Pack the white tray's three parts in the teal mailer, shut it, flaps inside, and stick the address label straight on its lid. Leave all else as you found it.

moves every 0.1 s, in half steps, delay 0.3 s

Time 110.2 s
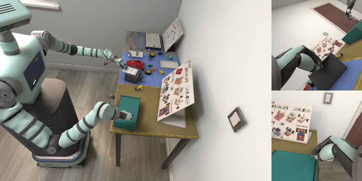C548 R506688367525579556591500458000t512534604i518542606m504541605e415689322 L494705490563564456447577537004t513470605i518454606m503453605e384686515

L500456498495500493500t502483492i499513494
R495496497 L498448498492500487500t502484493
L497442494490500483500m500508496
Ri500498499 L499440490488500484500e502518484
L498442472488498486500
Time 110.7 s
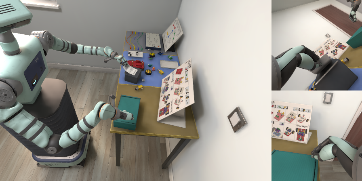C548 R506688367525579556591500458000t512534604i517542605m504541605e415689322 L495696490566560455451580534000t513462603i518454605m504455605e384684517

Rt500503498 L494450446490496487500
Rt501503499 L493456422493496491500
R498496498 L492460406493496495500
Rt501504499 L491464396495494497500
L493468394495494497500
